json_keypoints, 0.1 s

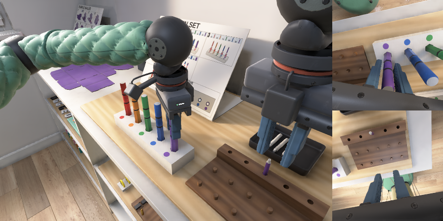R 532 -83 211, 0 0 -100, -18 -98 0, 24. L 573 138 118, 0 0 -100, 57 82 0, 26. Camera 277 -103 435, 62 55 -56, 63 -78 -6
{"right": {"points": [532.2, -82.8, 331.3, 536.2, -60.8, 211.4, 527.9, -104.4, 211.3]}, "left": {"points": [573.4, 138.5, 238.2, 586.6, 157.3, 118.2, 560.2, 119.6, 118.2]}}

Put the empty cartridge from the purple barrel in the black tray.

{"right": {"points": [532.3, -82.6, 331.2, 536.2, -60.7, 211.2, 528.1, -104.4, 211.2]}, "left": {"points": [573.1, 139.3, 237.7, 586.6, 157.9, 117.7, 559.6, 120.6, 117.7]}}
